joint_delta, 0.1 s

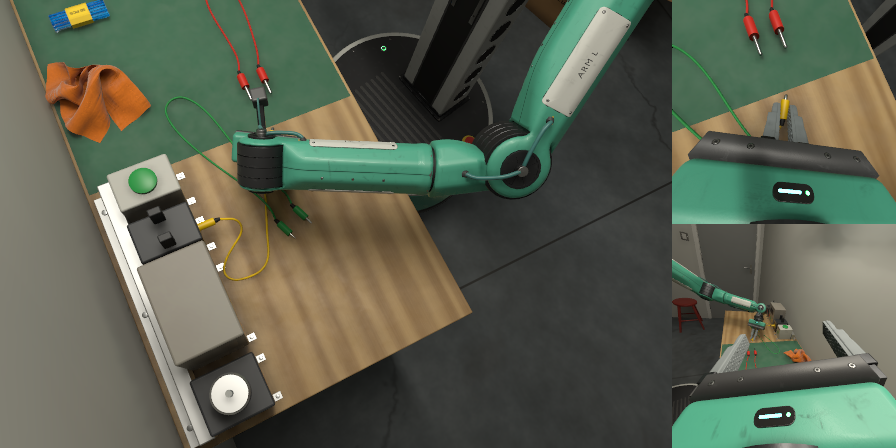R joints -15 45 50 121 -53 74 -68, 410 -430 1217, 55 83 -8, 79 -48 38, 110. L joints 47 21 -59 71 -95 90 -94, 567 60 816, -40 -43 -81, -73 68 0, 12. Torso joints 705. Base. Camera 831 419 1706, -27 -17 -95, -77 63 11

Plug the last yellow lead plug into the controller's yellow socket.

R500500501501500500500500 L499523518539505488573489 B500500500
